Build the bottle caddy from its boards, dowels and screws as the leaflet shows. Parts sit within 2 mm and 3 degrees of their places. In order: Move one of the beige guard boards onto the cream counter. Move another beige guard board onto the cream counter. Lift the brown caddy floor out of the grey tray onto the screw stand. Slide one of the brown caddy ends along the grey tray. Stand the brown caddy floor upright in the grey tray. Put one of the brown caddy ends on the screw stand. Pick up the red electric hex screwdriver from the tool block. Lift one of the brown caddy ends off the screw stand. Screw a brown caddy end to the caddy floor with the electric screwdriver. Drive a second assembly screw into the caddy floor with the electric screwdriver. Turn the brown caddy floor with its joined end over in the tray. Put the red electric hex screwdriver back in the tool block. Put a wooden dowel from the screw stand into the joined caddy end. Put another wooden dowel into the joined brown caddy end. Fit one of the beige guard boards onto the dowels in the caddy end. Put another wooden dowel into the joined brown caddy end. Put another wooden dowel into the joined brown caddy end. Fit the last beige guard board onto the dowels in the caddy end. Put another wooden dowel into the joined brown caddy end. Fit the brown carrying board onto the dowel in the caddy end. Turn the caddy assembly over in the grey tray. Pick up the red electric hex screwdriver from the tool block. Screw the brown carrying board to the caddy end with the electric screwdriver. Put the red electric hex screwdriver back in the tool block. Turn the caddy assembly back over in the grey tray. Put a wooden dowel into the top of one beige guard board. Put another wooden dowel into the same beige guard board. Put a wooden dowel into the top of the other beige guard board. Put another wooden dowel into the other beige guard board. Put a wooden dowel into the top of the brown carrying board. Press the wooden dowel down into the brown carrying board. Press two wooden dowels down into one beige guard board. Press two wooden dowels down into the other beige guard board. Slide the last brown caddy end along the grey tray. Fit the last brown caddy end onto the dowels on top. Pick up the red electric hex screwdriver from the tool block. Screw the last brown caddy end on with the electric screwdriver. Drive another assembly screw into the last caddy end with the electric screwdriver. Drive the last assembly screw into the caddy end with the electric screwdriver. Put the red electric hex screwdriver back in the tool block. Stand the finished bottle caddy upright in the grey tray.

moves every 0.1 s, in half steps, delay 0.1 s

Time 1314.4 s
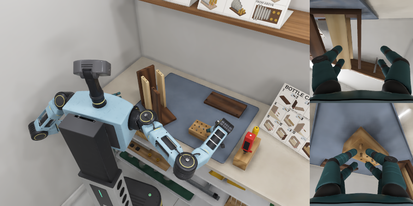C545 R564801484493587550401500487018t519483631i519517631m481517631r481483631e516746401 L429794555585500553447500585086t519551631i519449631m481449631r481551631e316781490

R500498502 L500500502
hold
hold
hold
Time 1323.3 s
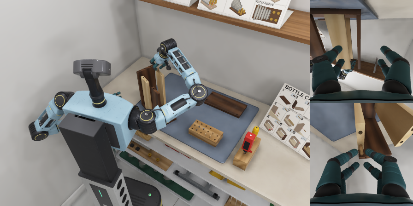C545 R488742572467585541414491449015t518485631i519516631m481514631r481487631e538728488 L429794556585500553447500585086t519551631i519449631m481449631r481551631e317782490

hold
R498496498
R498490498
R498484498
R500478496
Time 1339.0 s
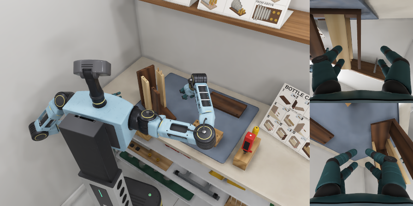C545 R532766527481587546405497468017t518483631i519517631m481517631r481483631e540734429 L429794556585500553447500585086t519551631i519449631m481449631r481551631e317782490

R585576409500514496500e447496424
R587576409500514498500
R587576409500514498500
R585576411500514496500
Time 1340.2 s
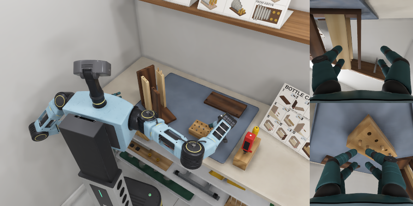C545 R568799490493586550401499486017t518483631i519517631m481517631r481483631e524734407 L429794556585500553447500585086t519551631i519449631m481449631r481551631e317782489

hold
hold
hold
hold
hold
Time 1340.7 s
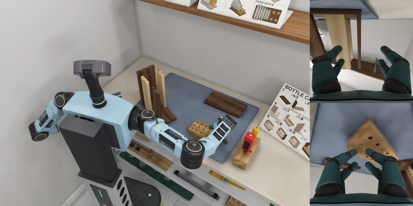C545 R569801490493586550401500487017t518483631i519517631m481517631r481483631e524734407 L429794556585500553447500585086t519551631i519449631m481449631r481551631e317782489

R498498502
R498498504
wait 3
R498506502
R500514502
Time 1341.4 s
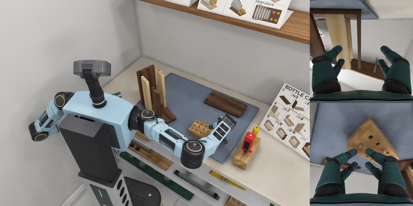C545 R569801490493586550401500487017t518483631i519517631m481517631r481483631e524734407 L429794556585500553447500585086t519551631i519449631m481449631r481551631e317782489

R500520502
R498520502t500505500i500494500m500495500r500506500
hold
Rt500505500i500494500m500495500
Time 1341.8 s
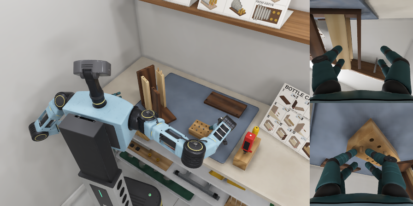C545 R569804491493586550401500487016t518484631i519516631m481516631r481484631e525734408 L429794556585500553447500585086t519551631i519449631m481449631r481551631e317782489

Rt500505500i500494500m500495500r500506500
R500502500t500505500i500494500m500495500r500506500
Rt500505500i500493499m500495500r500506500
Rt500499500i500498499m500495500r500505500
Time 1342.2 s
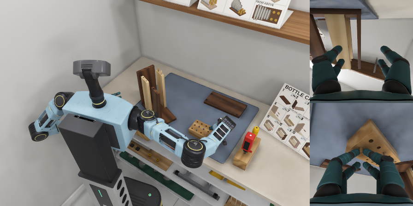C545 R568805491493586550401500487005t518490631i519511632m481510631r481491631e525734408 L429794556585500553447500585086t519551631i519449631m481449631r481551631e317782489

Rt500503499i500494498m500498499r500503499
R502502500500500498500t500506497i500489495m500494496r500507496
R502502500t500510496i500485494m500489494r500511494
Rt500510496i500484493m500488494r500512494
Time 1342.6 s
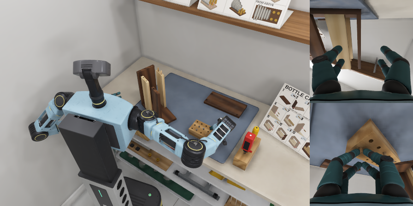C545 R568805491493587550401500487004t518491631i519511632m481508631r481494631e525734408 L429794556585500553447500585086t519551631i519449631m481449631r481551631e317782489

R500502500r500511494
R500500500
R500492500
R500482500
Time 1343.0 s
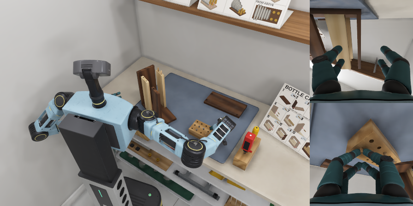C545 R569805491494587550401500487002t518492631i519510632m481507630r481496630e525734408 L429794556585500553447500585086t519551631i519449631m481449631r481551631e317782489

R498470500t500507497i500486494m500491496r500509496
R498460500t500505498i500490496m500495498r500505498
R498448500500498500500t500504498i500492497m500496498r500504498e492500492
R498434500e492502492
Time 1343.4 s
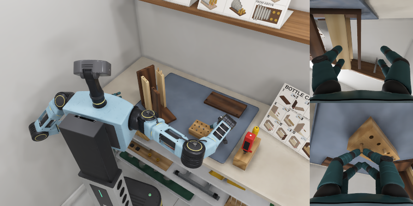C545 R569801491494587550401500487002t518491631i519510632m481507630r481495631e524733407 L429794556585500553447500585086t519551631i519449631m481449631r481551631e317782489

R498416502500496500500
R498400502500494500500t500505498i500490496m500494498r500506497
R498382502500492500500t500506498i500489496m500493497r500507497
R498368500500490500500t500507497i500488495m500491496r500508496e508498508
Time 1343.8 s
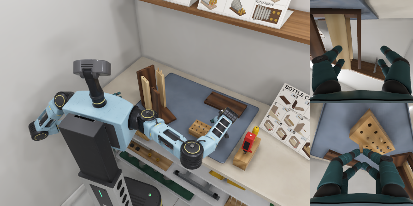C545 R569787491493587549401501485003t518491631i519510632m481507630r481495630e523733406 L429794556585500553447500585086t519551631i519449631m481449631r481551631e317781490

R498358500500490500500t500508496i500487494r500509495
R498352502500490502500t500509496i500486494m500489495r500511495
R496350502498490502500i500485493
R492352506498490502500r500511495e540494544
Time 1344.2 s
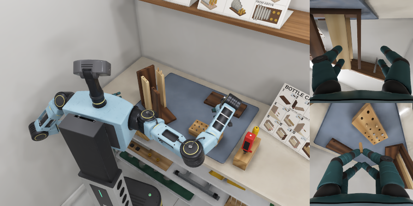C545 R569764491491587549402501480002t518491631i519510632m481507630r481495630e525732408 L429794556585500553447500585086t519551631i519449631m481449631r481551631e317782490

R470364520500488500500m500489495e540498546
R444382538500488500500e540498550
R414420559500488500500e532500542
R391456573500488502500e524504532
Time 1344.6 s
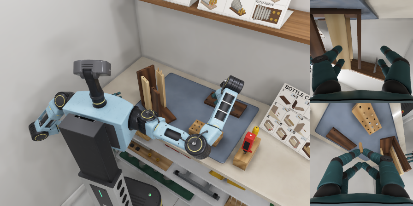C545 R565741493488587547403501474002t518491631i519509632m481507630r481495630e531731415 L429794556585500553447500585086t519551631i519449631m481449631r481551631e317782490

R377484581502488502500e520506528
R373494583502490502500
R373500585502490502500
R371500585502490502500
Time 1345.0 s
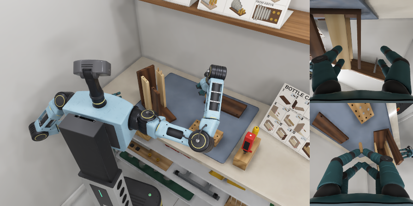C545 R546735506485587546405501468002t518491631i519509632m481507630r481495630e535731421 L429794556585500553447500585086t519551631i519449631m481449631r481551631e317782489

R371502585502490502500
R371500585502490502500
R371500585502488502500
R371500585502488504500e531512634
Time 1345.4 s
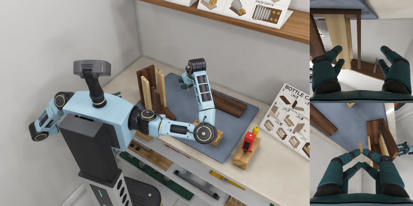C545 R525735520483587546407501463002t518491631i519509632m481507630r481495630e542732434 L429794556585500553447500585086t519551631i519449631m481449631r481551631e317782489

R371500585502490504500e519506644
R369500585502490502500e507502648
R369500585502490502500e491494652
R369500583502490502500
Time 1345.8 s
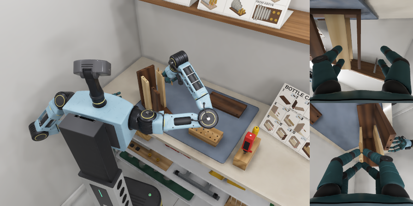C545 R504735535480587545409500458002t518491631i519509632m481507630r481495630e546734458 L429794556585500553447500585086t519551631i519449631m481449631r481551631e317782489

R371498581502490502500
R377500577502490500500
R387500569502492500500
R398502561502492500500
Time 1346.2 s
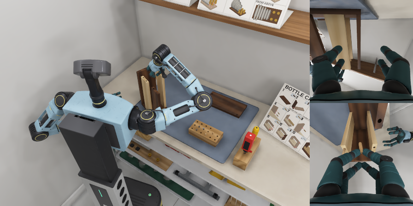C545 R482735549477587543412500453002t518491631i519509632m481507630r481495630e541732483 L429794556585500553447500585086t519551631i519449631m481449631r481551631e317782489

R418508549502494502500
R438518538
R462526522502498502500
R480528508
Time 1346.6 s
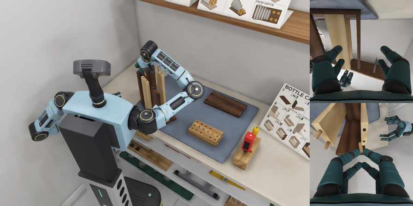C545 R467737558475587543413500450002t518491631i519509632m481507630r481495630e533729497 L429794556585500553447500585086t519551631i519449631m481449631r481551631e317782489

R494520500
hold
R500504498
hold
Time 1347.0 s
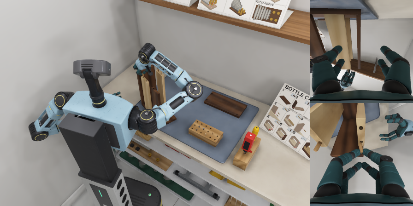C545 R465740559475587543414500449002t518491631i519509632m481507630r481495630e533731498 L429794556585500553447500585086t519551631i519449631m481449631r481551631e317782489

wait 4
R500500496
hold
hold
R500498496
hold
hold
R502498498498500510500
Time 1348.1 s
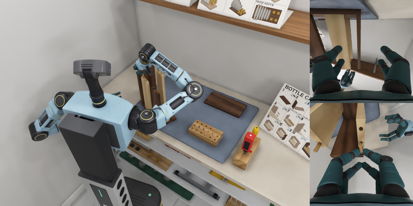C545 R465741559475587543414500449002t518491631i519509632m481507630r481495630e533731497 L429794556585500553447500585086t519551631i519449631m481449631r481551631e317782489

R504500498494500518500
R506502498492500522500
R506504498494500518500
R504508498496500512500
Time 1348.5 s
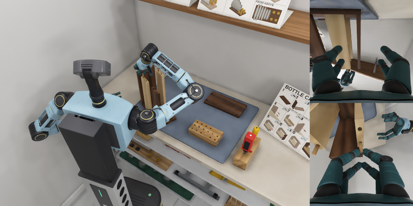C545 R466741559468586541414492450002t518491631i519509632m481507630r481495630e534733496 L429794556585500553447500585086t519551631i519449631m481449631r481551631e317782489

R500510498
R498508498
hold
hold
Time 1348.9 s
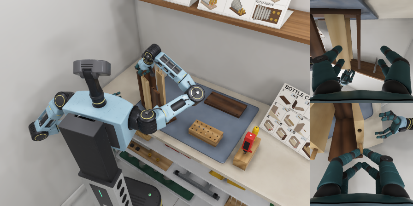C545 R466742559463584539415486450002t518491631i519509632m481507630r481495630e535735495 L429794556585500553447500585086t519551631i519449631m481449631r481551631e317782489

R500500498
hold
hold
R500500496
R500500498
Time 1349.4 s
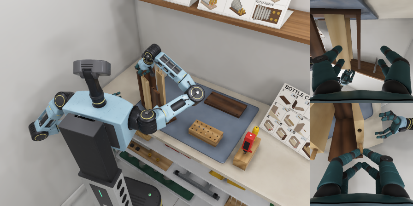C545 R466742559463585539415486450002t518491631i519509632m481507630r481495630e535735495 L429794556585500553447500585086t519551631i519449631m481449631r481551631e317782489

hold
hold
Rm500490495r500510495
Rt501508497r500509495
